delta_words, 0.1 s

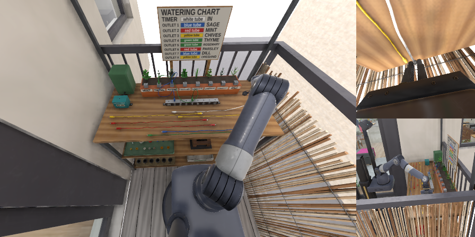R 591 624 586, 54 84 2, -3 0 100, 11. Base. Camera 697, 0 81 58, 100 0 0

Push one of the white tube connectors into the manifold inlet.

R left 5 up 1 away 1 tipleft 1 close 11 B500500500
